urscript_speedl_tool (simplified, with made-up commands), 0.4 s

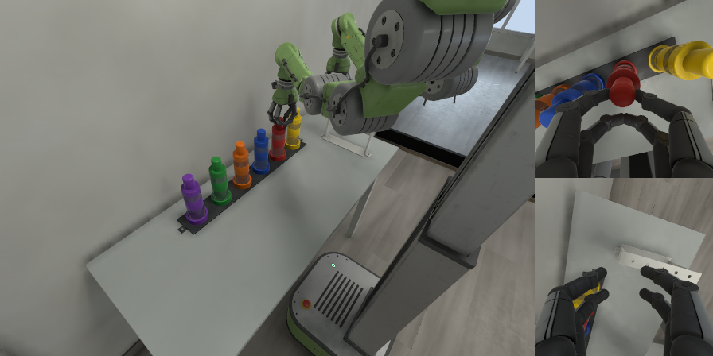R 307 501 1095, 8 100 5, 93 -5 -38, 46, tips 18 -31 147, 18 31 147, -18 31 146, -18 -31 147. L 73 560 924, -3 100 -1, 88 3 47, 26, tips 19 19 144, 18 -23 145, -18 -4 139, -18 5 140. Base. Camera 1507, 2 69 73, 100 -2 0

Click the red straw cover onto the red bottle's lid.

right: speedl(in_tool([0.000, 0.001, 0.000, 0.00, 0.00, 0.00]), a=5)
right: rq_move(162)
right: set_thumb([0.000, 0.000, 0.000])
right: set_index([0.000, 0.000, 0.000])
right: set_middle([0.000, 0.000, 0.000])
right: set_ring([0.000, 0.000, 0.000])
left: speedl(in_tool([0.002, 0.002, 0.030, 0.00, 0.00, 0.00]), a=5)
left: rq_move(233)
left: set_thumb([0.001, -0.002, -0.004])
left: set_index([0.003, -0.002, 0.008])
left: set_middle([0.000, 0.000, 0.000])
left: set_ring([0.000, 0.000, 0.000])
set_base([0.000, 0.000, 0.000])
